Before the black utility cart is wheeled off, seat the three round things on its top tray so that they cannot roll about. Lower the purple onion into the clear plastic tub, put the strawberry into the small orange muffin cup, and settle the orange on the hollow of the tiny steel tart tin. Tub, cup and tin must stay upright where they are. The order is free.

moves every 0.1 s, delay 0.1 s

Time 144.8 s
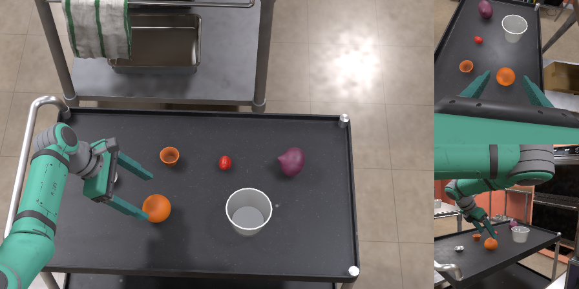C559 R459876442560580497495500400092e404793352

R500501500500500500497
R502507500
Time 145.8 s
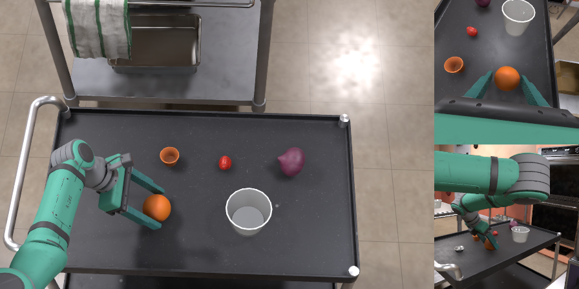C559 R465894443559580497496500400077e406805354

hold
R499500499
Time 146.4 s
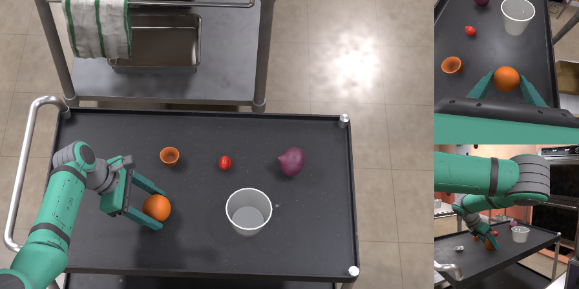C559 R465894442559580497495500400071e406805354

R500500501500500500497
hold
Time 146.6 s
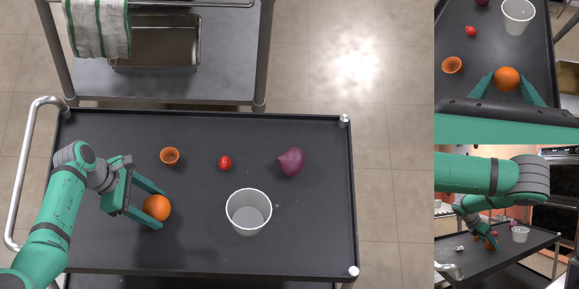C559 R465894442559580497495500400069e406806354

R500500501500500500497
R500500500
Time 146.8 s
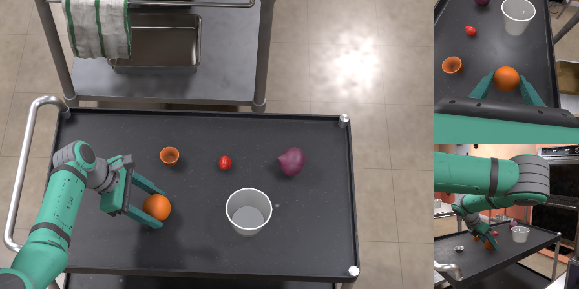C559 R465894442559580497495500400067e406806354

hold
hold
R498489501500499500500
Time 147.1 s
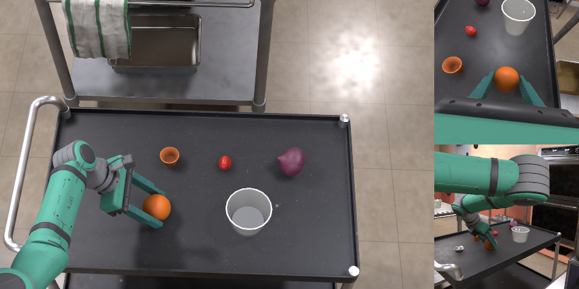C559 R465894442559580497495500400067e406806354

R494478504500498500500
R483470513500494501500
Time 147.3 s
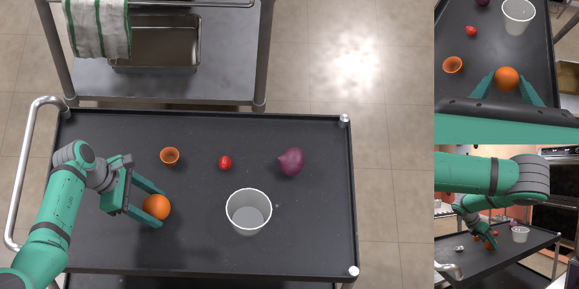C559 R465891442559580498496500400067e406802353

R472468523500490503500
R463473530500487503500
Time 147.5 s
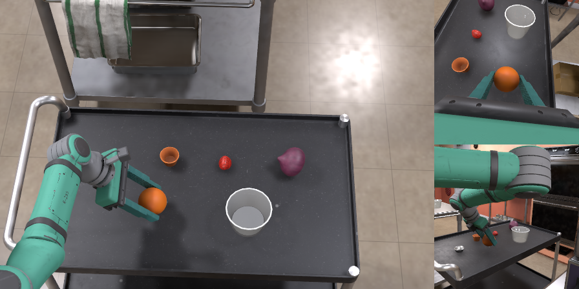C559 R460884446558581501502500400067e406796354

R458482534500485503500
R458491533500486504500
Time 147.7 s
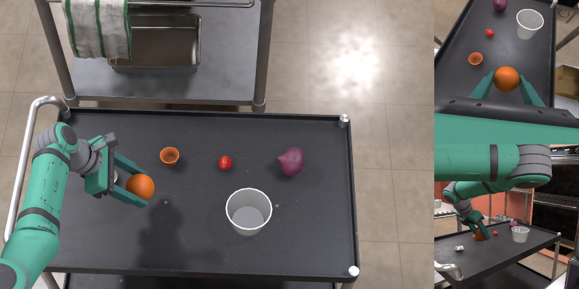C559 R451879453556582507512500401067e407793356

R463497529500488503500
R473501521500492502500
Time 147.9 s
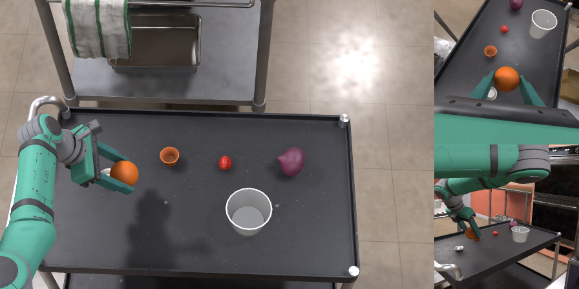C559 R442878460553584512522500402067e410792358

R483502513500496501500
R492502506
